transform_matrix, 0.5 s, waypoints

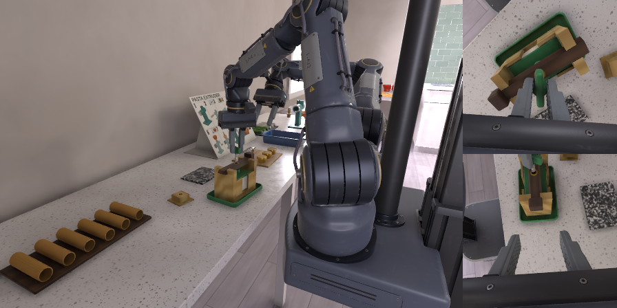R 392 -276 216, 6 58 -81, 99 -11 -1, 50. L 404 -98 157, 0 0 -100, 70 71 0, 17. Base. Camera 5 703 432, 44 -84 -31, -88 -47 1
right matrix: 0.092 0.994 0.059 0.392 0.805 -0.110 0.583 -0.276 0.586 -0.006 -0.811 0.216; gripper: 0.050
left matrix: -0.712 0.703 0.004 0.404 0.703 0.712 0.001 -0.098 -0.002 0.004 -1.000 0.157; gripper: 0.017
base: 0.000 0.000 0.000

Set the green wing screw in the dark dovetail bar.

right matrix: 0.092 0.994 0.060 0.392 0.806 -0.110 0.582 -0.276 0.585 -0.005 -0.811 0.216
left matrix: -0.557 0.831 0.003 0.404 0.831 0.557 0.002 -0.097 0.000 0.004 -1.000 0.146; gripper: 0.000
